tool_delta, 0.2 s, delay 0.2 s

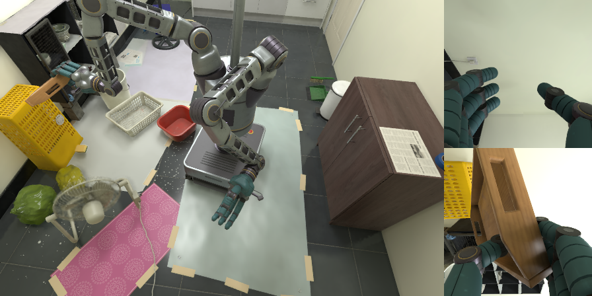R -915 852 1137, -95 0 30, 0 -100 -1, 6, tips 0 -18 231, 37 16 236, 0 17 235, -37 16 235. L 38 1026 367, -52 -1 -85, 1 -100 0, 84, tips 0 57 232, 37 -55 235, 0 -55 235, -37 -55 235. Camera 1772, 3 81 59, 100 -3 0

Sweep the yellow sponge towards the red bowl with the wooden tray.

R499504500495499500494t500520493i500485493m500486494r500485493 L500500500500500500501t500500500i500499500m500500500r500500500
